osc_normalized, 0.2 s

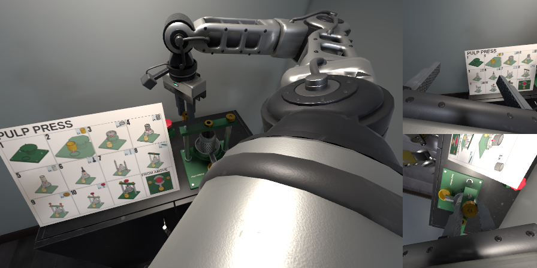R 323 -357 241, 0 -1 -100, 98 -18 0, 29. L 425 150 423, 69 -61 -39, -72 -63 -30, 110. Base. Head -57 47. Camera 83 -67 555, 37 -57 -73, -84 -54 0

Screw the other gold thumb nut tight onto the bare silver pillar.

[0.012, 0.037, -0.074, 0.000, 0.000, 0.000, 0.58, 0.000, 0.000, 0.000, 0.000, 0.000, 0.000, -1.00, 0.000, 0.000, 0.000, 0.000, 0.000]
